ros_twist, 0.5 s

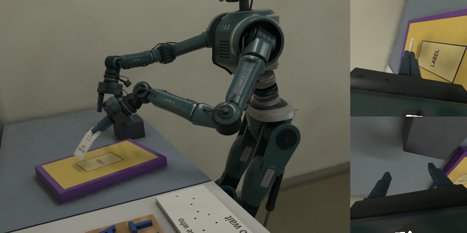R 617 -129 939, 27 27 -93, -69 72 1, 85. L 633 249 972, 85 4 -53, -50 -27 -82, 0. Base. Camera 483 1564 1385, -9 -95 -29, -99 12 -9

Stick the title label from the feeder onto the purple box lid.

right_twist: {linear: {x: 0.000, y: 0.000, z: 0.000}, angular: {x: 0.00, y: 0.00, z: 0.00}}
right_gripper: {position: 0.085}
left_twist: {linear: {x: -0.012, y: -0.006, z: -0.028}, angular: {x: 0.00, y: 0.00, z: 0.00}}
left_gripper: {position: 0.000}
cmd_vel: {linear: {x: 0.000, y: 0.000}, angular: {z: 0.000}}
